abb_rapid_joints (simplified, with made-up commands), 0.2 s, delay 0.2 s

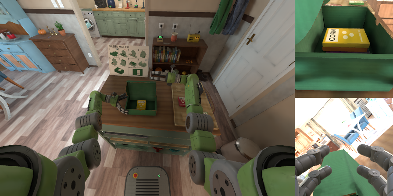R joints 9 21 54 23 124 -107 85, 662 -38 1158, 19 98 0, 72 -14 -68, 40, tips 18 -28 147, 18 28 146, -18 28 146, -18 -28 147. L joints 20 34 24 18 118 -136 30, 580 144 942, -5 -95 -30, -100 5 0, 126, tips 19 81 138, 18 -86 137, -18 -81 140, -18 79 141. Torso joints 738. Base. Head 0 50. Camera 110 0 1580, 64 0 -77, 0 -100 0
T_ROB_R: MoveAbsJ [9.3,20.5,53.8,23.2,123.6,-106.9,84.6], v10, fine, tool0;
T_ROB_R: g_MoveTo 39.7;
T_ROB_R: Set_thumb [18.4,-27.9,146.6];
T_ROB_R: Set_index [18.4,27.8,146.2];
T_ROB_R: Set_middle [-18.4,27.9,146.3];
T_ROB_R: Set_ring [-18.4,-27.8,146.5];
T_ROB_L: MoveAbsJ [20.0,34.0,24.2,18.1,117.8,-136.2,30.2], v10, fine, tool0;
T_ROB_L: g_MoveTo 126.1;
T_ROB_L: Set_thumb [18.6,80.9,138.3];
T_ROB_L: Set_index [18.4,-86.2,137.2];
T_ROB_L: Set_middle [-18.4,-80.9,140.5];
T_ROB_L: Set_ring [-18.4,79.4,141.3];
Set_torso [737.9];
Set_base [0.0,0.0,0.0];
Set_head [0.1,50.1];

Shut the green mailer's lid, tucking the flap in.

T_ROB_R: MoveAbsJ [9.3,11.8,56.5,30.2,127.7,-113.1,73.5], v200, fine, tool0;
T_ROB_R: Set_thumb [18.4,-27.7,146.9];
T_ROB_R: Set_index [18.4,28.1,146.3];
T_ROB_R: Set_middle [-18.4,28.1,146.3];
T_ROB_L: MoveAbsJ [19.8,33.7,24.3,18.6,116.8,-135.7,30.1], v20, fine, tool0;
T_ROB_L: Set_thumb [18.8,62.0,145.3];
T_ROB_L: Set_index [17.4,-60.1,148.2];
T_ROB_L: Set_middle [-18.4,-8.0,144.4];
T_ROB_L: Set_ring [-19.4,7.4,144.3];
Set_base [-0.1,0.2,0.0];
Set_head [0.2,50.1];
